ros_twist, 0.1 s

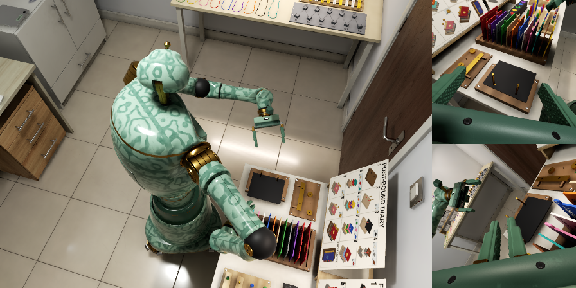R 183 -360 211, 89 34 -30, 10 -79 -60, 12. L 433 -167 200, -38 -81 -45, -85 49 -18, 110. Base. Camera -187 -711 1521, 27 44 -86, 84 -55 -2

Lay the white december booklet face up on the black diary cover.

right_twist: {linear: {x: -0.090, y: -0.184, z: -0.027}, angular: {x: -0.80, y: 0.07, z: 0.75}}
right_gripper: {position: 0.012}
left_twist: {linear: {x: 0.000, y: 0.000, z: 0.000}, angular: {x: 0.00, y: 0.00, z: 0.00}}
left_gripper: {position: 0.110}
cmd_vel: {linear: {x: 0.000, y: 0.000}, angular: {z: 0.00}}
